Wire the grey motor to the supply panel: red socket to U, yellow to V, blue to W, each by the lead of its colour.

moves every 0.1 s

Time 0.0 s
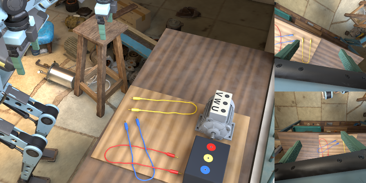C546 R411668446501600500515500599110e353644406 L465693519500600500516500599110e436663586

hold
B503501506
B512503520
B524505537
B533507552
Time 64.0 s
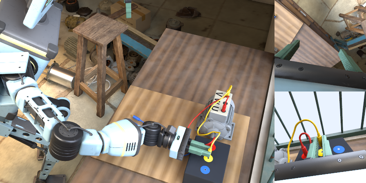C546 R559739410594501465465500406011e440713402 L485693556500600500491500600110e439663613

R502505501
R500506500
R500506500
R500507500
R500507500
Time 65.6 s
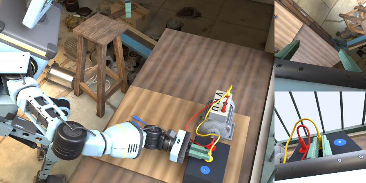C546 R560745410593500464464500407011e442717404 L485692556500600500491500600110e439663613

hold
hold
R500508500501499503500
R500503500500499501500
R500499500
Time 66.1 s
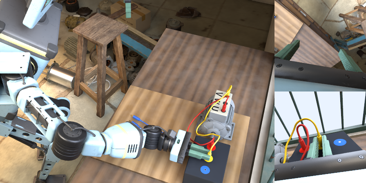C546 R560745410594500465465500406011e441717404 L485693556500600500491500600110e439663613

R500496500500500500500
hold
hold
R499499500500500500500
hold
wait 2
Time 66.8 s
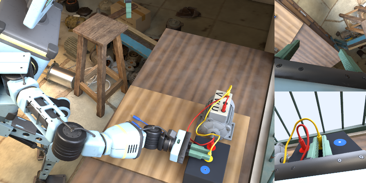C546 R560745410594501465465500406011e441716404 L485693556500600500491500600110e439663613

R499499500500500500512
hold
R500501501
hold
hold
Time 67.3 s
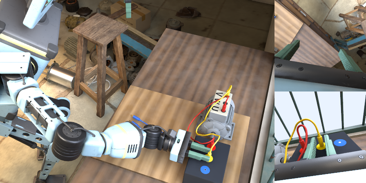C546 R560745410594501465465500406023e441716404 L485693556500600500491500600110e439663613

R492498502
R483494506
R469488512503501505500
R456485520506501512500
R454482524510501518500
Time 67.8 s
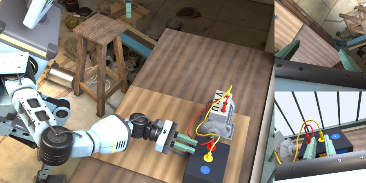C546 R544739417592514464464502407023e432712397 L485693556500600500491500600110e439663613

R460484525513501523500
R466487527515501526500
R468489530515502528500e500478501 Le500500500
R469491534515502528500e508478507
R470495537515503528500e515481511
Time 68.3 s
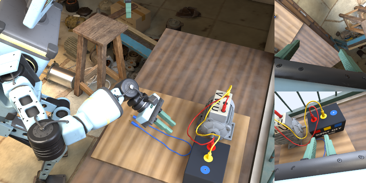C546 R526733432572564473459508409023e428702395 L485692556500600500491500600110e439663613

R469499539515504528500e520483515
R468502542515504529500e521482517
R467506546514504528500
R466512548513505528500
R467520548513505527500
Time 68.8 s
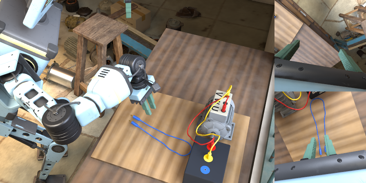C546 R507737456528595489448506415023e440695404 L485693556500600500491500600110e439663613

R468529548512505526500
R472536541509505521500
R480541529505504513500e513512510
R488536517503502507500e508510507
R495525508
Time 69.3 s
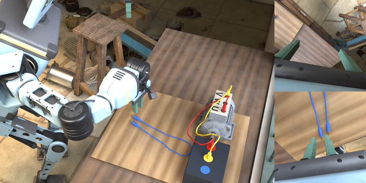C546 R496755472500600500442500418023e448700411 L485692556500600500491500600110e439663613

R498514503
R499506500
hold
hold
R501501500500500500497
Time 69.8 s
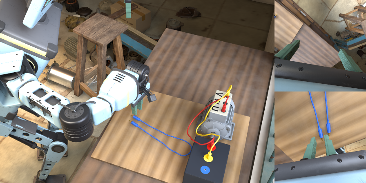C546 R496758473500600500442500418023e449701411 L485693556500600500491500600110e439663613

R501509500
R500517500
R500522500
R500524500
R500519500
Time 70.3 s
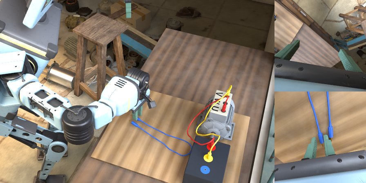C546 R496768473500600500442500418020e449705412 L485693556500600500491500600110e439663613

R500513500
R500506500
R500502500
hold
R500500500500500500480
hold
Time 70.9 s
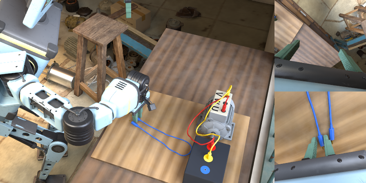C546 R496771473500600500442500418013e449707412 L485693556500600500491500600110e439663613

hold
hold
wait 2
R503491500
R508480500500501499500e502488503
R515468499498507493500
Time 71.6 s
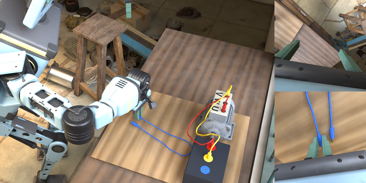C546 R498766473501600500442500419011e450705412 L485693556500600500491500600110e439663613

R521461498495513486500
R523461498494518480500
R523466498495521475500
R523469498497521472500
R524469498498521472500e500487503
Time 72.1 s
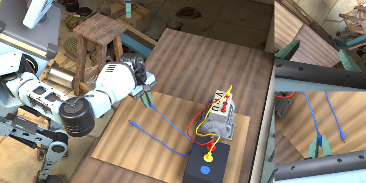C546 R508748472532594488423519438011e449697413 L485693556500600500491500600110e439663613

R526468499500520471500
R527467499501518470500
R530467498502515469500
R534467499502512469500
R540468499499508470500e509498512
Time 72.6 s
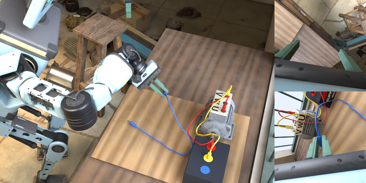C546 R525729471574561472433567467011e452694417 L485693556500600500491500600110e439663613

R546470499494503472500e511497516
R549477499481495483500
R549486498467489495500
R541494497458485505500
R530500496455485513500e505484517
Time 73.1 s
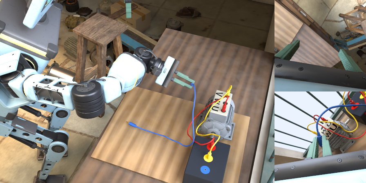C546 R550718471590527466456559432011e457691427 L485693556500600500491500600110e439663613

R519502496458487515500
R513502497464489515500
R508502497474493511500e502498505
R504502498484496506500e501505499
R501502499493498503500
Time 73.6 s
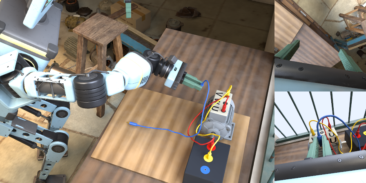C546 R557719470590526465463504407011e459687431 L485692556500600500491500600110e439663613

R500500499
hold
hold
R507501501499500497500
R514502502498500494500
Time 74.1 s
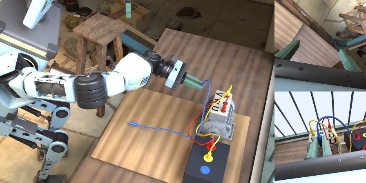C546 R557719469590525465464500407011e459688432 L485693556500600500491500600110e439663613

R521503502496500490500
R526502501495499487500
R528503497495499488500
R528502493496500490500
R527502488497500494500
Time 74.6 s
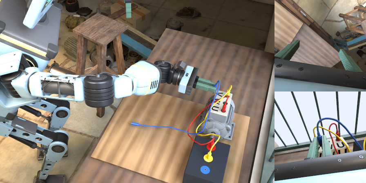C546 R572721468593503464464500407011e464696440 L485693556500600500491500600110e439663613

R525502485
R517501482
R509501484
R505502487
R503503493
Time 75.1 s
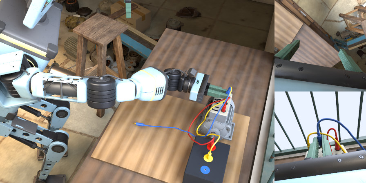C546 R580722461594501465465500406011e465700442 L485693556500600500491500600110e439663613

R501505497
R500506499e501501502
R500507499e501502502
R500507500e501502502
R500507500
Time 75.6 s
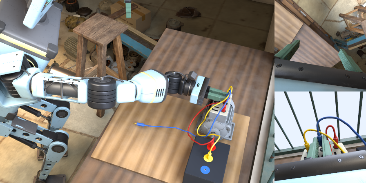C546 R581725460593501464464500407011e466701442 L485692556500600500491500600110e439663613

R500507500
R500506500
hold
hold
hold
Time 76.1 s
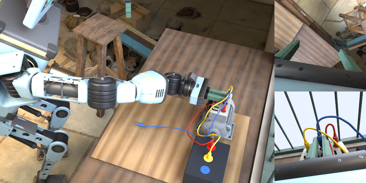C546 R580725460593500464464500407011e466702443 L485692556500600500491500600110e439663613

R500508500
R500511500
R500514500501500502500
R500516500502500504500
R500518500
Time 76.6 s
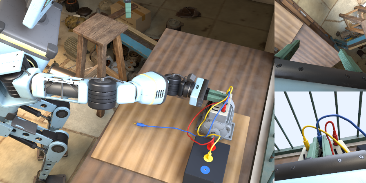C546 R580727460593500464464500407011e466703443 L485692556500600500491500600110e439663613

R500518500
R500517500501500505500
hold
R500509500501500503500
R500504500500499501500
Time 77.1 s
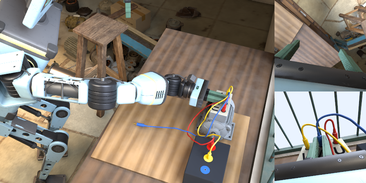C546 R581728460593501464464500407011e466703443 L485692556500600500491500600110e439663613

R500500500
R500497500500500501500
R500496500
hold
hold
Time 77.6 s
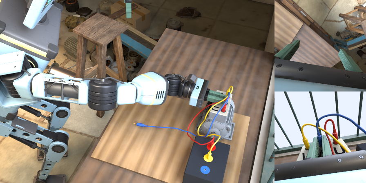C546 R581728460593502464464500407011e466703442 L485693556500600500491500600110e439663613

R499499500
hold
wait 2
R500499500500500500513
hold
hold
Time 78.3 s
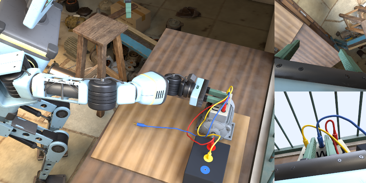C546 R581727460593501464464500407024e466703442 L485692556500600500491500600110e439663613

hold
R497501502
R489498505
R478494511501500502500
R464493522503500507500
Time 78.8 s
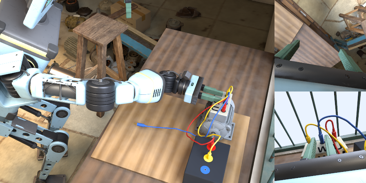C546 R574726464593504465464500407024e465700439 L485693556500600500491500600110e439663613

R456494531505500514500
R456496535506500520500e492473494
R460499533508500525500e494473501
R462502529509500527500
R462504524509500528500
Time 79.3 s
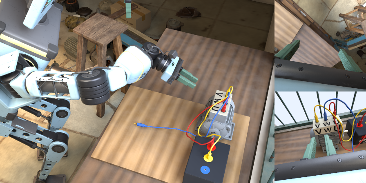C546 R551725480583545468466498406024e461687436 L485693556500600500491500600110e439663613

R463506518509499528500
R462508513509499528500
R460510507510499528500
R458512502510499528500e493498487
R455515496510498528500e492501483
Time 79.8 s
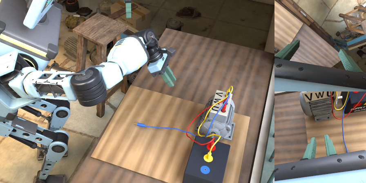C546 R529730484550585481470496405024e458684432 L485692556500600500491500600110e439663613

R453518491510498528500e490506478
R453523483510498527500e488512473
R454528477510499525500
R457533472509499523500
R464537469507498519500
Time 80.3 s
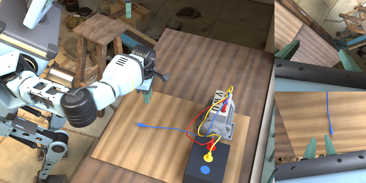C546 R507742474511599496474499403024e451691417 L485693556500600500491500600110e439663613

R475537470504499511500
R484533475502500505500e486515481
R492524483e491508489
R498514491500500501500
R500506497
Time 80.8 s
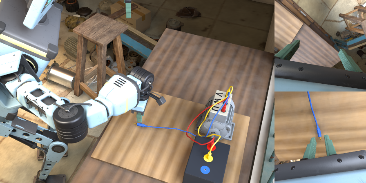C546 R499757463500600500475500403024e445698408 L485693556500600500491500600110e439663613

hold
hold
R501509502
R503519504500501500500
R503525503
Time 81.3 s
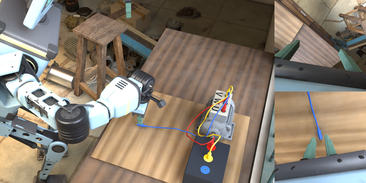C546 R500763463500600500474500403024e446700409 L485693556500600500491500600110e439663613

R502525502500501500500
R500520501
R500513500
R500506500
R500502500
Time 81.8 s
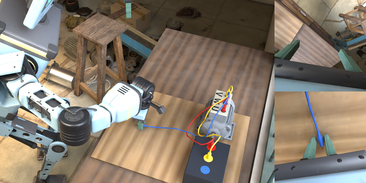C546 R500771464500600500474500403024e447704409 L485693556500600500491500600110e439663613

hold
R500500500500500500476
hold
hold
hold
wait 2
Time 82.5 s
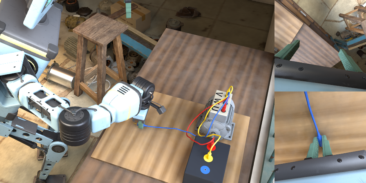C546 R500771464500600500474500403011e447704409 L485693556500600500491500600110e439663613

R502492496
R504483491500499498500e495491496
R508476484497494491500
R512473479492489484500
R513473478488486479500
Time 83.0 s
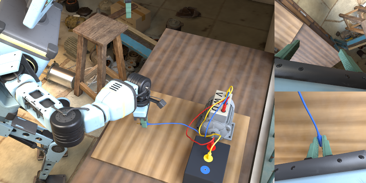C546 R504761457513599495482497402011e443700405 L485693556500600500491500600110e439663613

R513476480486485477500
R513477479485484477500
R514477477483485477500
R514477475482486477500
R514477473481488478500
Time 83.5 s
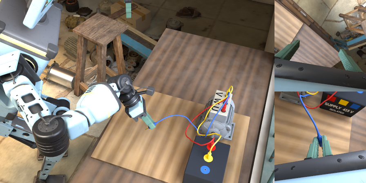C546 R512747444561576477505467406011e432700397 L485693556500600500491500600110e439663613

R515477468481490478500
R517477464481492477500
R519479457485496476500
R521482451491500476500
R523489449506506476500
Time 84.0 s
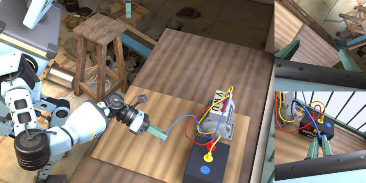C546 R521736424586539467494444417011e418706389 L485693556500600500491500600110e439663613

R524495454521510476500
R521500465529511480500e497503498
R516503480530510485500e503499501
R511502491524508489500
R506502496515505493500
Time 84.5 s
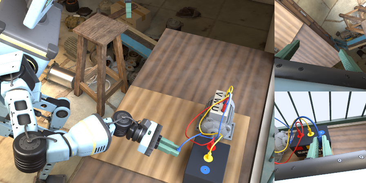C546 R532736408590525466466495406011e416708388 L485693556500600500491500600110e439663613

R503501498508502497500
hold
hold
R507499497499500498500
R516500494498500495500
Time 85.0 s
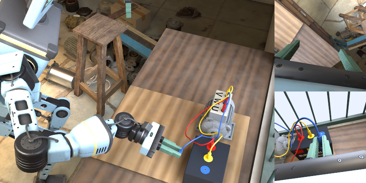C546 R533736407591525466465500406011e417708389 L485693556500600500491500600110e439663613

R526501491497500492500
R531501487495500489500
R532501487495500487500
R529501488495500487500
R525503490497500492500e523504513
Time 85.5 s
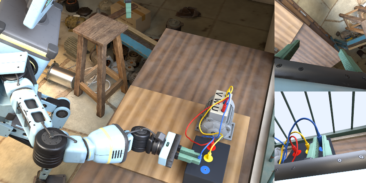C546 R550737400593502465465500406011e429712394 L485693556500600500491500600110e439663613

R520505492
R513506495
R507507497
R503506499
R500506499
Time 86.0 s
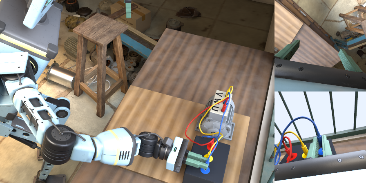C546 R556740398594501465465500406011e434713398 L485693556500600500491500600110e439663613

R499506500
R500507500
R500507500
R500507500
hold
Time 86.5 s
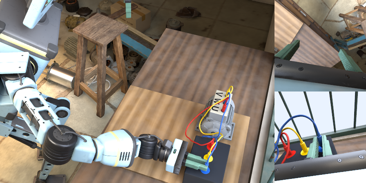C546 R556743398594500465465500406011e435714399 L485693556500600500491500600110e439663613

hold
hold
R500505500
R500508500
R500512500500500502500
R500516500501500504500
